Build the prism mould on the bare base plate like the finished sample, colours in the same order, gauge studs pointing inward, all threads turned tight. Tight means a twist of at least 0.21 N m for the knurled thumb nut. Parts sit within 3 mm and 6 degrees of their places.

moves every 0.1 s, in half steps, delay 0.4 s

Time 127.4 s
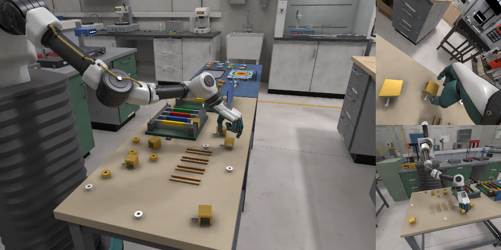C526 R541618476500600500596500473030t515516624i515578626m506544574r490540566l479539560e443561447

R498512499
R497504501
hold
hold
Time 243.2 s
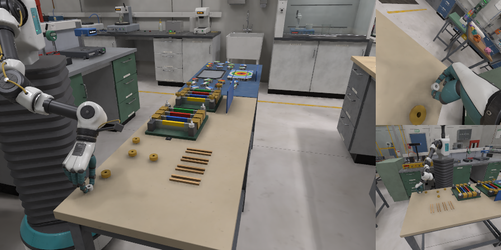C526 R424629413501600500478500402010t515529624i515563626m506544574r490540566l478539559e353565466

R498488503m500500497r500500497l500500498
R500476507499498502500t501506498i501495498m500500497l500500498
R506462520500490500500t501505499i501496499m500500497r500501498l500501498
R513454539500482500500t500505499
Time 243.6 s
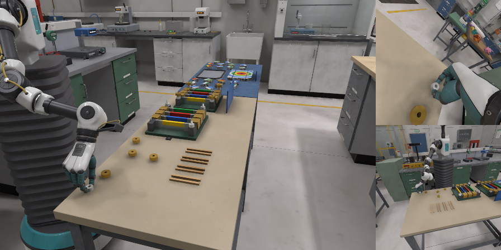C526 R424629413501600500478500402008t515530624i516562625m506544570r490540562l479540556e353565466

R522452568500470500500r500501499
R532456593500460500500i500494499r500501499
R539462611500452500500t501506499i501493498l500500499
R543470621500448500500t501508498i501491497m500501498r500501498
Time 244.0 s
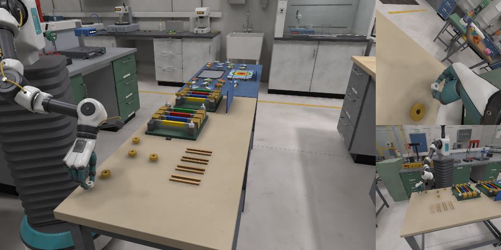C526 R424626415500600500481500402008t516530624i516562625m507544566r490540559l478540554e352564464

R544474626502446501500t501510498i502490497l500501499
R543474623502446501500t501511497l500501499
R545474624500444500500t501510498i501492498m500500499r499501499
R546474623501446498500t501508498i501493498
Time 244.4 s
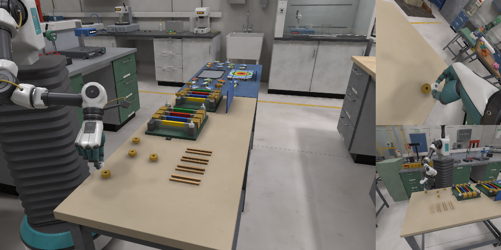C526 R430617431500600500507500400008t515530624i515562625m507544565r490542558l478541553e347565464

R545474622501446498500t500506498i500494498
R545474624501446498500t500504499i500495499
R544474626500446500500m500500501r500500501l501499500
R545474624500446500500l501499501
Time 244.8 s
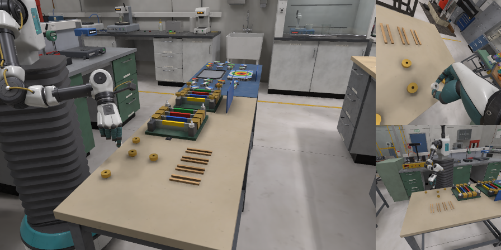C526 R440612456500600500544500410008t516531624i516562625m507545563r490542556l478542551e348574474

R541478620500446500500t500506499i501493498m500500502
R539484611500450500500
R531494594503458499500
R523502569503468499500r500499500
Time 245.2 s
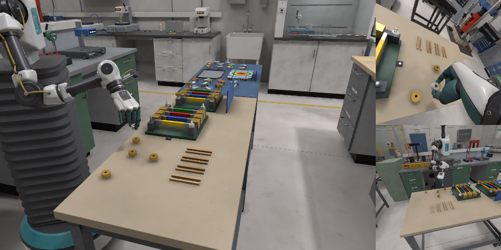C526 R449608481500600500574500433009t515530624i515562625m507545563r489543556l478542551e353581491

R512508541500482500500t501507498
R505506519500492500500
R500504507
hold
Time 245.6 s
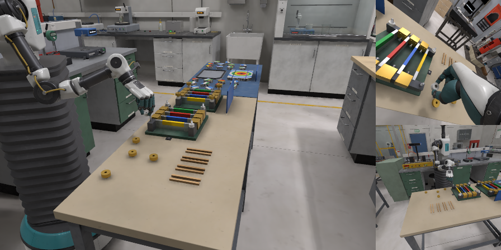C526 R458605504500600500593500462008t515530624i515562625m507545565r490543557l478541552e359583507

Rt500506499
hold
hold
R497498501499500497500
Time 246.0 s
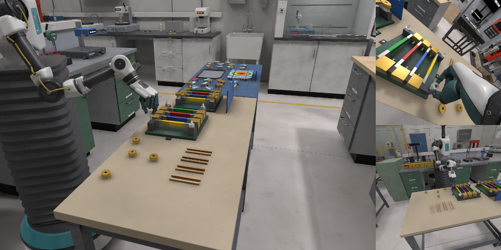C526 R460607509499600501596501470008t515530624i515562625m507545565r490542558l478541552e360583511

R497502501
R496506500
R497510501498500499500
R498508499
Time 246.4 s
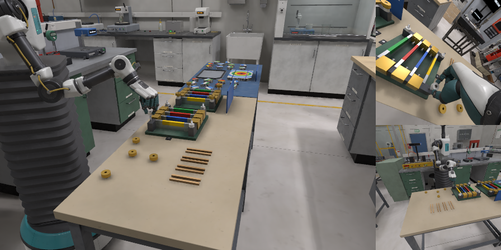C526 R460607509500600501595501470008t515530624i515562625m507545565r490542558l478541552e360583511

R499506502
hold
hold
hold
